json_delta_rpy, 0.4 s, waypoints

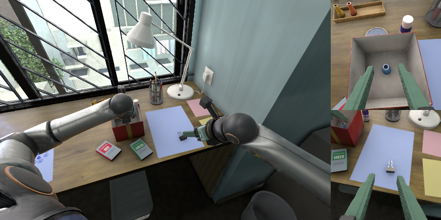R 472 159 142, 36 57 -74, 84 -54 0, 43. L 440 460 83, 39 46 -80, 77 -64 0, 46. Camera 111 45 558, 64 41 -65, 53 -85 0

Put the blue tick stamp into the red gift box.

{"right": {"position": {"x": 0.0, "y": -0.1, "z": 0.0}}, "left": {"position": {"x": -22.8, "y": -27.8, "z": 75.6}, "rotation": {"roll": 1.2, "pitch": -1.0, "yaw": 0.0}}}
